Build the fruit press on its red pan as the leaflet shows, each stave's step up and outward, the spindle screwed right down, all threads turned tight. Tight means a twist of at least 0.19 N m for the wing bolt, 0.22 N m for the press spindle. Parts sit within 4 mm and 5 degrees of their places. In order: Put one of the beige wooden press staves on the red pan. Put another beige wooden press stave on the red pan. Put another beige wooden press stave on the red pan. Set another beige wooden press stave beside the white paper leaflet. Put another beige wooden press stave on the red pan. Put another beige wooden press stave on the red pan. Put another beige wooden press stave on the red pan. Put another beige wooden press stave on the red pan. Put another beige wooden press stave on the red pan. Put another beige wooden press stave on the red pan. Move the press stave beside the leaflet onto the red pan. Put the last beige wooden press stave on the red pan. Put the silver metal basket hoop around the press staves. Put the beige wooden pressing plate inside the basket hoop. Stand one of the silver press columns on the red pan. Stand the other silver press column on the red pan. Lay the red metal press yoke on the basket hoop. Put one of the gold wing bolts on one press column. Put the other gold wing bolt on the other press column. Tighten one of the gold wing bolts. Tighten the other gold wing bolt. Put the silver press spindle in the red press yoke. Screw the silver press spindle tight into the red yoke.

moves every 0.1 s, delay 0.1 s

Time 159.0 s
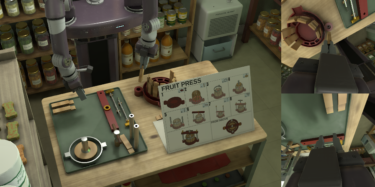C544 R427803557524597506468502595031e409683581 L501786593490599496409493541007e502663617

R452521493495500515500 L515508499502505495500
R465515495497500511500 L514508495
R478509497498500507500 L511506494
R489504500 L506503497
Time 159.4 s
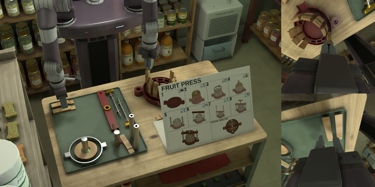C544 R406812554504600501468500595031e403687575 L507789593499600500413499548007e503666614

R496501501499500502500 L502500500
hold
hold
hold
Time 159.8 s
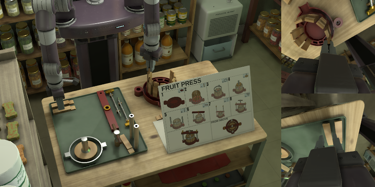C544 R403814554501600500468500595031e402688573 L508790592500600500412500548007e504667613

R500505501500499501500 L501503502
R500510501 L502506503
R499513500 L502509502
R499513500 L501511502
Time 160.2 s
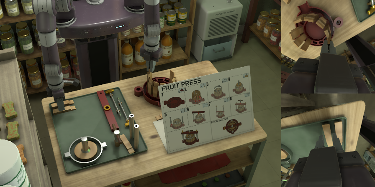C544 R403816554500600500467500594031e403690572 L508791592500600500412500548007e505668612

R500512501 L500512502499500499500
R500509501 L500511502
R500505502 L500507501500500500500
R500501501500500500469 L500502501500500500513
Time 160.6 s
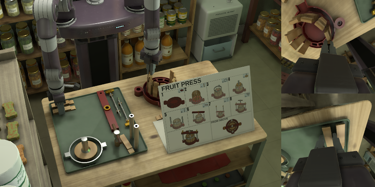C544 R403821553500600500467500594031e403695570 L509796592500600499412501548007e505672609

hold
hold
hold
hold
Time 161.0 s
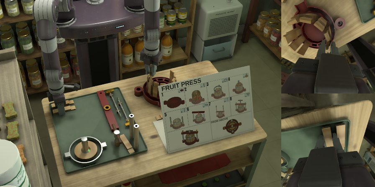C544 R403822553500600500467500594031e403696570 L509797592500600499412501548020e505672608

hold
hold
hold
R500498501 L501498501
